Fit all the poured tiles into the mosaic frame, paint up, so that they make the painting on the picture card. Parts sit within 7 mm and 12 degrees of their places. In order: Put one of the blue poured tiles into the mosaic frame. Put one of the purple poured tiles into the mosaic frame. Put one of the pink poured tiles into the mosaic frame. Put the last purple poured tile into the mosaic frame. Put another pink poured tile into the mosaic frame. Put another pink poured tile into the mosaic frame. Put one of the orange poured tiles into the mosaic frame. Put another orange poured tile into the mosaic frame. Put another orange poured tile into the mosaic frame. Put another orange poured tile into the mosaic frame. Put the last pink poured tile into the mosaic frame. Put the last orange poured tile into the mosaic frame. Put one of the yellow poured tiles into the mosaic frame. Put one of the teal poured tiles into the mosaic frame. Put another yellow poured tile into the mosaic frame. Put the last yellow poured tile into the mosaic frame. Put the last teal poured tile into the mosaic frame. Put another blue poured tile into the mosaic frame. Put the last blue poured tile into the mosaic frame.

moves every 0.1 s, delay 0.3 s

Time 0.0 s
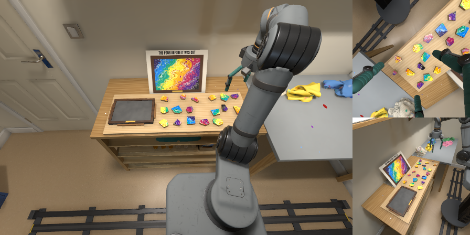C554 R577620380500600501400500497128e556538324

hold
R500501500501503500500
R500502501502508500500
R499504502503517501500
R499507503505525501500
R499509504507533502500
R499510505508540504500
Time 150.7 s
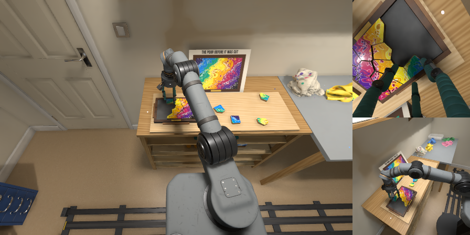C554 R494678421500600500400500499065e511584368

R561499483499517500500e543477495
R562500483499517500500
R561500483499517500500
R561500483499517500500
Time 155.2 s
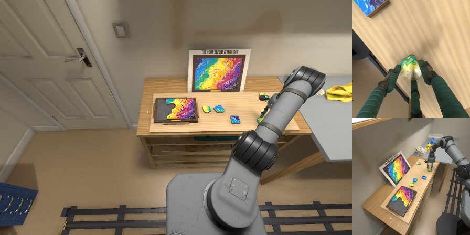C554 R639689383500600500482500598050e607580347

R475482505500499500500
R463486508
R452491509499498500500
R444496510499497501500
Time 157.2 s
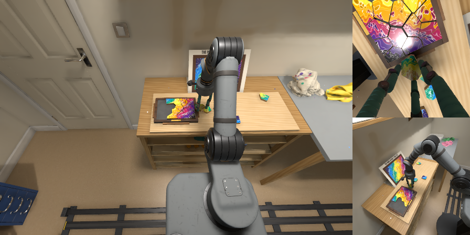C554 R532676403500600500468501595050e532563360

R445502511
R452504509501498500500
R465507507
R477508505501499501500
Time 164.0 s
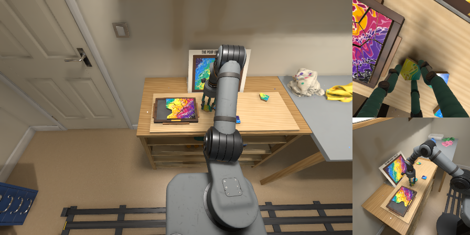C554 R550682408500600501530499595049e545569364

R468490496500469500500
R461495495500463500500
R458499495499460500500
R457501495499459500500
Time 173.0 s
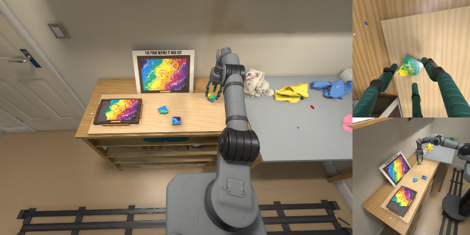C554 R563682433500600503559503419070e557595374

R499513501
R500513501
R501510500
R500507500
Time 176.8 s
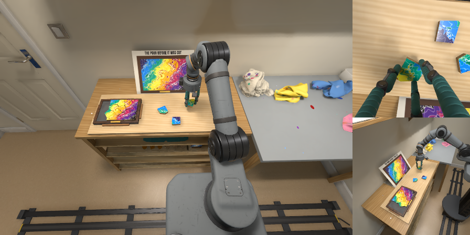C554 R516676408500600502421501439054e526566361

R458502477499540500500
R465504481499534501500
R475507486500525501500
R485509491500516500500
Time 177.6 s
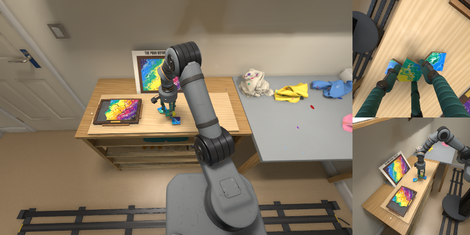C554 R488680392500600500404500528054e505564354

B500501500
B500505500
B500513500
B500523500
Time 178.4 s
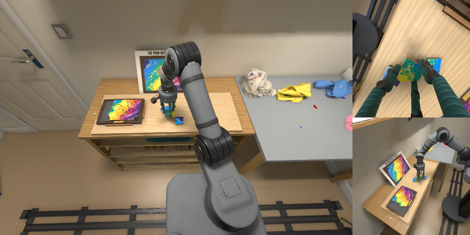C554 R488680392500600500404500528054e505564354

B500558500
B500562500
B500565500
B500567500
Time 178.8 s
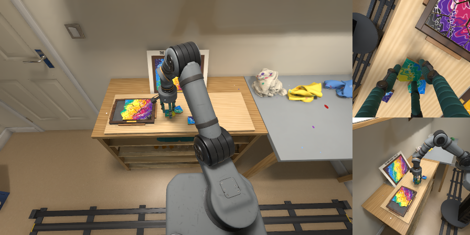C554 R488680392500600500404500528054e505564354

B501568500
B501567500
B500564500
R500500499 B500561500
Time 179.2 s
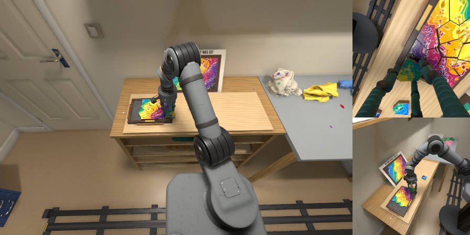C554 R488680392500600500404500528054e509564354

B500557500
B500552500
B500546500
B500539500
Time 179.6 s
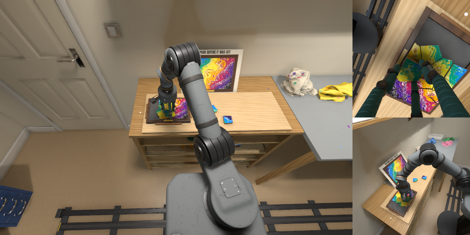C554 R488680392500600500404500528054e505564354

B500530500
B500521500
B500512500
hold
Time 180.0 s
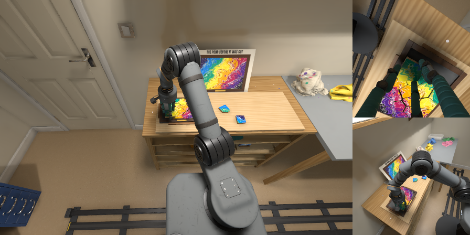C554 R488680392501600500404501528054e506564354

hold
B500500500
R501501500499500500500
R502503499498501499500
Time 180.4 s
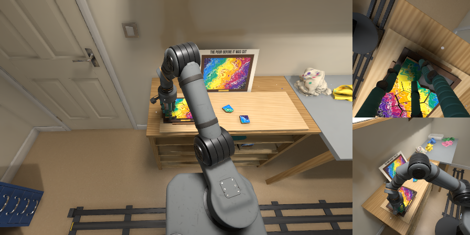C554 R488680392500600500404500528054e505564354

R503504499
R502505500
R501505500
R500504500
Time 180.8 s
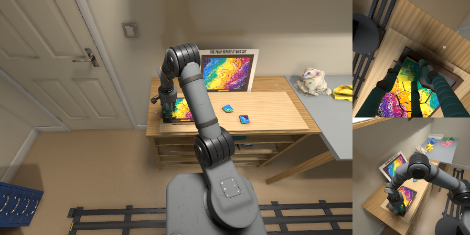C554 R489681391501600498404501529054e505565355

R500503500
R500502500
R500501501
R500501501
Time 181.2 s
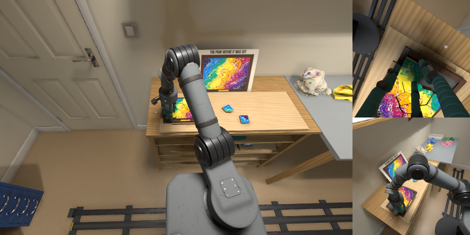C554 R489683392501600498404502529054e505566356

R500501500
hold
hold
R500500500500500500516
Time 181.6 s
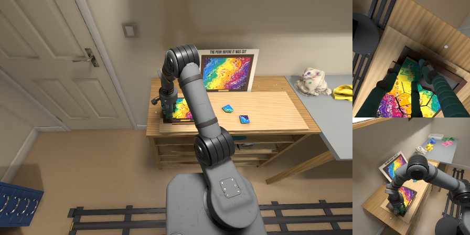C554 R489683392501600498404501529054e505566356

hold
hold
hold
hold
R500496500
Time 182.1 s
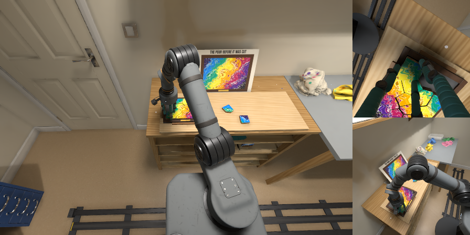C554 R489683392501600498404501529067e505566356

R500488500
R505485501
R512489501499502500500
R524493504499504500500
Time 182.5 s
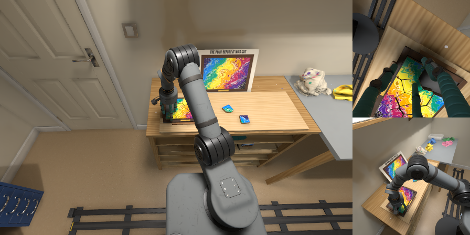C554 R489682392501600498404501529070e505565355

R537495507500505500500
R549497508501507500500
R557498509500508500500
R562499511500508500500
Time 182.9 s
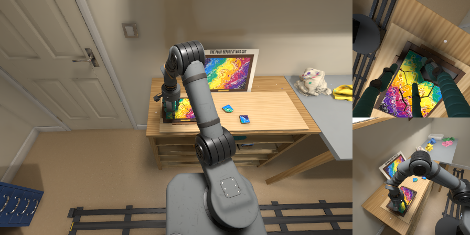C554 R497677393501600498405502532070e513562355

R563500511500509500500
R563500510500509500500
R563500511501509500500
R562500511501509499500
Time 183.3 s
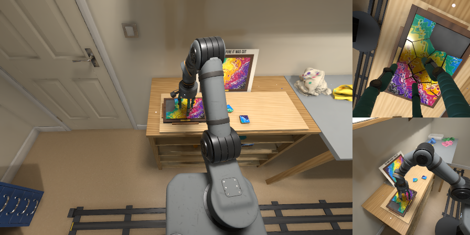C554 R522677398500600499410501544070e531561358

R562501511500509499500
R563501511500509500500
R563501511501509500500
R559502510501508500500
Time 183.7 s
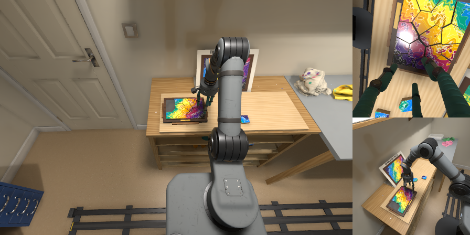C554 R554677403500600499418501557070e549563361

R550505509501507499500
R538510507501506499500
R524513505501504500500
R513510503
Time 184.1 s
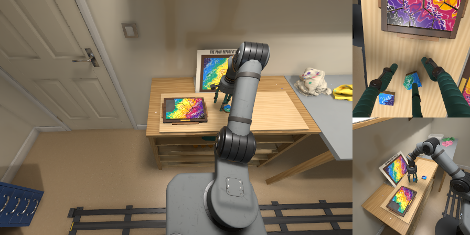C554 R577677407499600499425500566070e566570362

R505504501
hold
R499500500
hold
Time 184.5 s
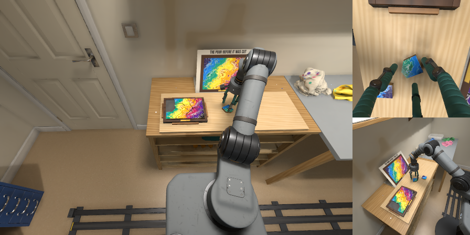C554 R587682409499600500428500569070e571574363

R500503501
R500508501500501500500
R500512500
R500514500
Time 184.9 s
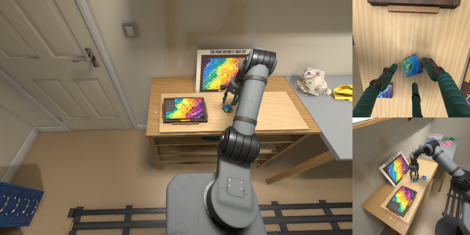C554 R587682409500600500428500569070e571574363

R500512500
R500508500
R500504500
R500502500
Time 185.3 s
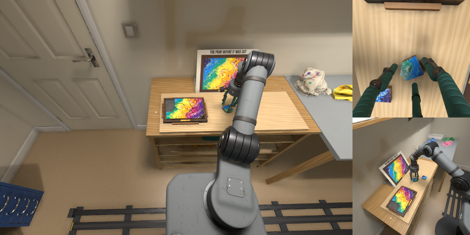C554 R587688409499600500429500570070e572578365

hold
hold
R500500500500500500480
hold
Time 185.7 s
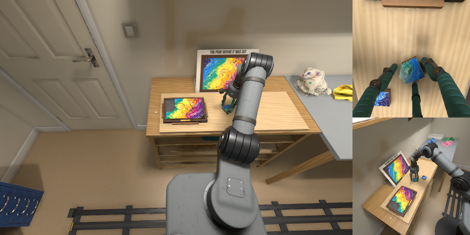C554 R587689409500600500429500570070e572579365

hold
hold
hold
hold
R500498500
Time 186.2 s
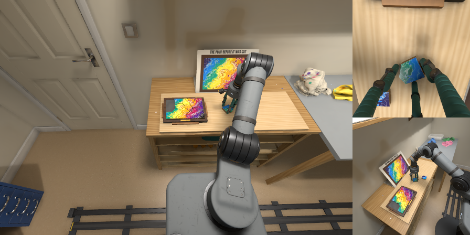C554 R587689409500600500429500570055e572579365

R500488500500500500493
R498479500500499500504
R492477500500497500500
R483479499499495500500
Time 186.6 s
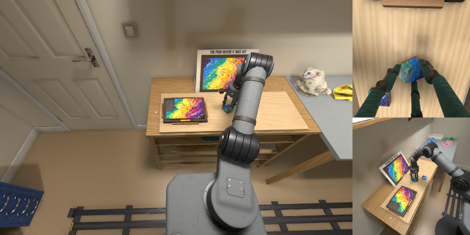C554 R587688409500600500429500570055e572577365

R469483500499490500500
R457488499500486500500
R446494499500483499500
R439498498499481500500
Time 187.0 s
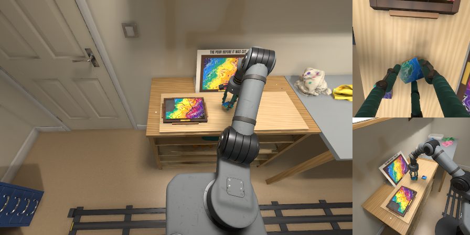C554 R581678409500600500424499566055e566570362

R437500499499479500500
R437500499499479501500
R438500498500480501500
R438500498500480501500
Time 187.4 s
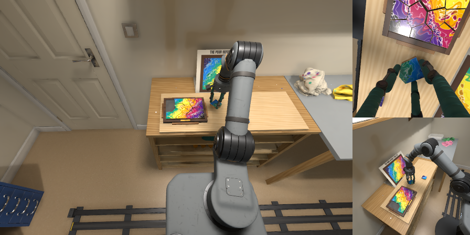C554 R553676408500600500408500538055e549565362

R437500499500479500500
R437500500500480500500
R437500499500480501500
R439501499500480501500
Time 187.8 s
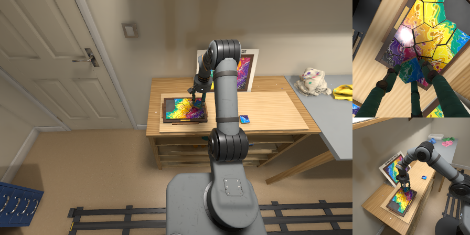C554 R525676408500600500400500507055e531565362

R446503499500482501500
R455505499500486501500
R469507500500490501500
R481508500501494500500
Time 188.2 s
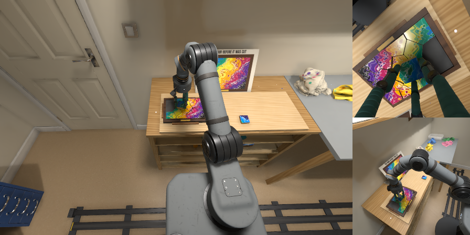C554 R501676407500600500402500481055e515570361

R492505500501497500500
R498501500
R500499500500500501500
hold
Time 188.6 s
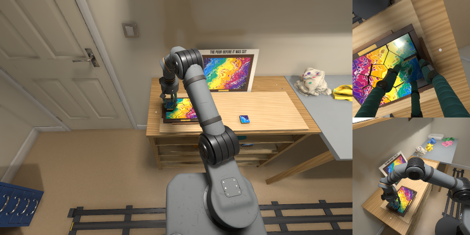C554 R489680407500600500406500467055e508573361

hold
R500501500
R499503500500499500500
R498504501
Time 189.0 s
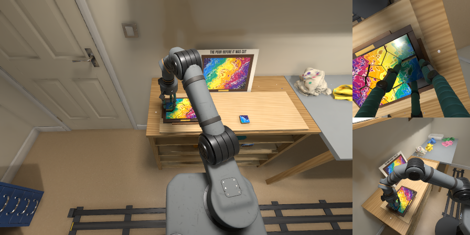C554 R489680407500600500406500467055e508573361

R498505500
R499505500
R500505500
R500503500
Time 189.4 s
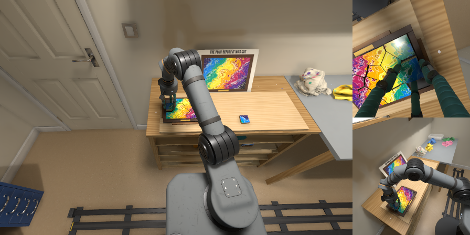C554 R488681407500600500406500466055e508574362

R501502500
R501502499
R501502499
hold
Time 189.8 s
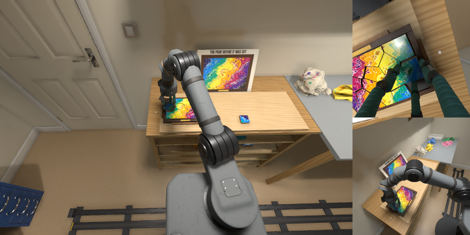C554 R488683407500600500406500466055e508575362

hold
hold
R500500499500499500522
hold
R500500500
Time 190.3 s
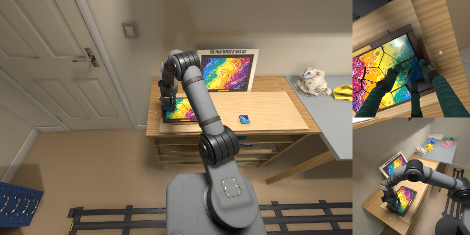C554 R488683407500600500406500466055e508575362

hold
hold
hold
R500496500
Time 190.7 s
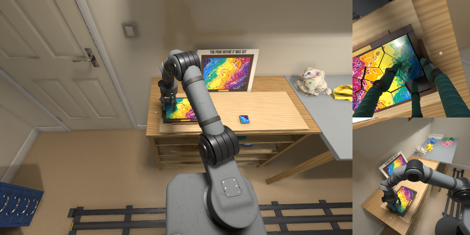C554 R488683406499600500406500465071e508575362

R500489500
R504486499500503500500
R511488498500508499500
R522492497500515499500
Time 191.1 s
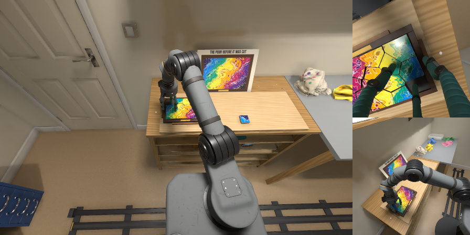C554 R488681406499600500406500465077e508574362

R534494495500524500500
R546496493500532500500
R555498491500538500500
R559499490500541500500
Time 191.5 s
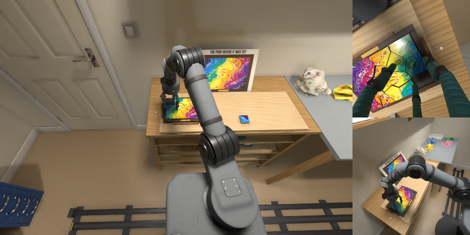C554 R495677405500600500402500482077e514568360

R560500491499543500500
R560500491499543500500
R560500491500543499500
R560500490500542499500
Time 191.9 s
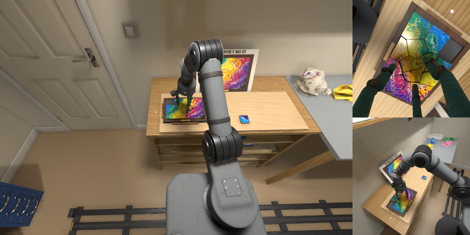C554 R520677402500600501409499541077e530562359

R560500490500542499500
R561500490499542499500
R560500491499542499500
R560500491500543499500
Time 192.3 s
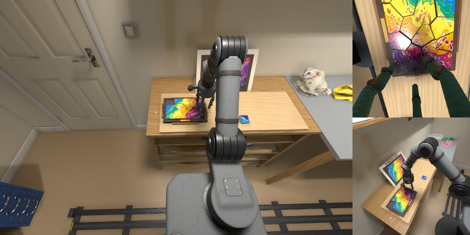C554 R547677398500600501454499589077e546559357

R560500491500543499500
R560500491500542499500
R560501491500542499500
R556503491500539499500
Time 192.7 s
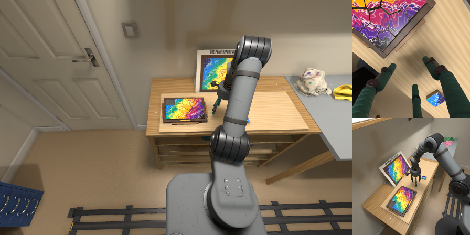C554 R574677394500600500518500598077e563560355

R549505492500534499500
R538509494500527499500
R525512497500518499500
R514511499500510499500
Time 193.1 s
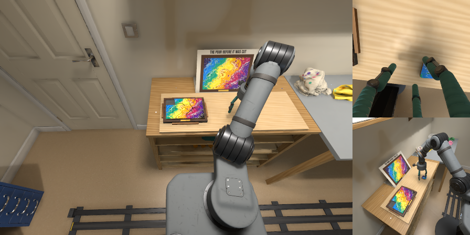C554 R602678389499600500576500565077e578565352

hold
R501501500
hold
hold
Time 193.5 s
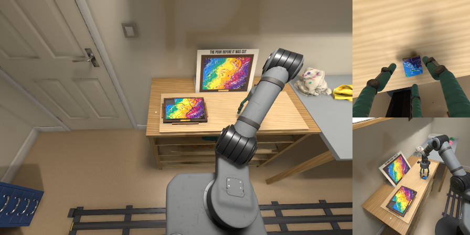C554 R610682388500600500587500549077e584569353

R500505500
R500510500
R501512500
R501513501
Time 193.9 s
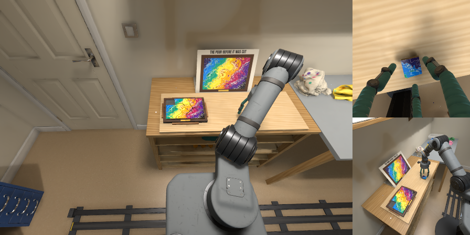C554 R610682388500600500587500549077e584569353

R500511500
R500507500
hold
R500501500
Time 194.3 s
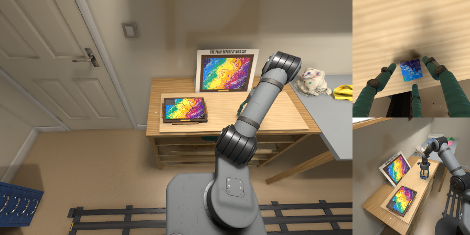C554 R610688388500600500587500549077e585573355

hold
hold
R500500500500500500480
hold
hold
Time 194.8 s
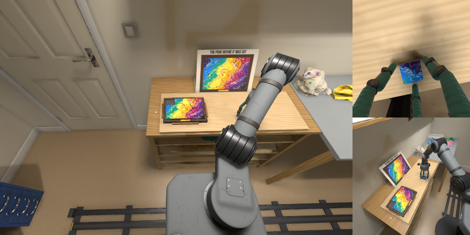C554 R610689388500600500587500550077e585573355

hold
hold
hold
R500498500500500500493
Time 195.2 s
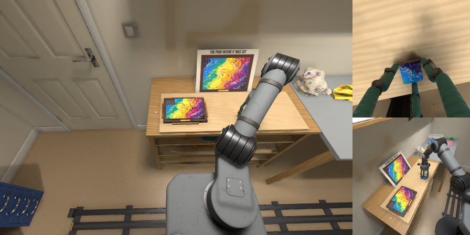C554 R610689388500600500587500549063e585573355

R500489500500500500504
R498480500500499500500
R492477501500497500500
R484479504500494500500
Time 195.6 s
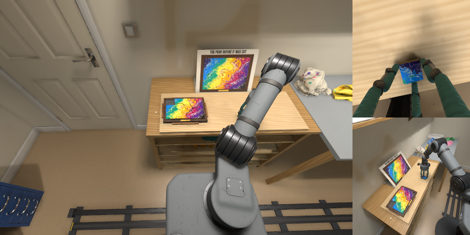C554 R610687388500600500587500549062e585572354

R472483508499490500500
R460487511499485500500
R449493514500481500500
R442498516500478501500
